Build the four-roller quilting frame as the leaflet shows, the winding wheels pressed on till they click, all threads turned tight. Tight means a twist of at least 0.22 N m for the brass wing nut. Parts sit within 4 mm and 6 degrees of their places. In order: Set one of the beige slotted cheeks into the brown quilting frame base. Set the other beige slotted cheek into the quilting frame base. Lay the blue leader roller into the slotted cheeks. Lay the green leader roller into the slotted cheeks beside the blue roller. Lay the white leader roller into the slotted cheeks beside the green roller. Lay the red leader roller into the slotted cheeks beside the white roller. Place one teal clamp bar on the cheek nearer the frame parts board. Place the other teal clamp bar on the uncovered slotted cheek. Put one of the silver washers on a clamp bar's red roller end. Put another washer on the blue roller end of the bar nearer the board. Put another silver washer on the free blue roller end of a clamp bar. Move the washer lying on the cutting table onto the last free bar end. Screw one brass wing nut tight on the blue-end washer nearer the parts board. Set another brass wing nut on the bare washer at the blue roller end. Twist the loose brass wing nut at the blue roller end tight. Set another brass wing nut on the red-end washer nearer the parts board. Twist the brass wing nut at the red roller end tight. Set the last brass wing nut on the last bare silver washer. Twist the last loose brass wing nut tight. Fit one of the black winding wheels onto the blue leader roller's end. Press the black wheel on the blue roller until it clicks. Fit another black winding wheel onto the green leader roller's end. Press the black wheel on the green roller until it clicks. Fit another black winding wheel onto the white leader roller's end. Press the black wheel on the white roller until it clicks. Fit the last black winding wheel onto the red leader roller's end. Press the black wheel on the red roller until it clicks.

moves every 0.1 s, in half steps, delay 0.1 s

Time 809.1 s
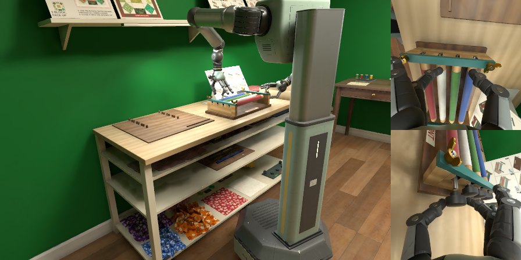C520 R634608722415551490452430553036t500473645i523577645m500526646r477577646e708520665 L536587667502600497432503574051t500535645i523399631m500467647r477400632e503473615

hold
R497498495
R493498492
R492496490
R492496490
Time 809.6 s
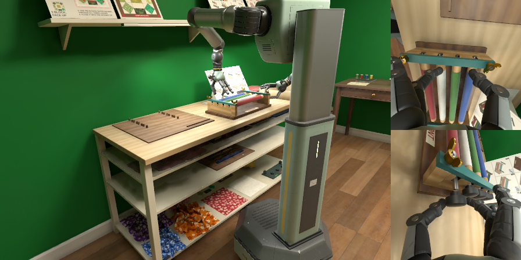C520 R634608722415551490452430553036t500473645i523577645m500526646r477577646e708520665 L536587667502600497432504574051t500535645i523399631m500467647r477400632e503473615

R492498490
R490498490
R492498490
R492498490
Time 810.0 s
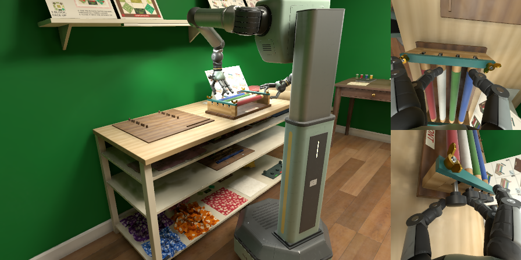C520 R632608721415551490452430553036t500473645i523577645m500526646r477577646e709520664 L536587667502600497432504574051t500535645i523399631m500467647r477400632e503473615

R492496490
R492496490
R492498490
R490498490
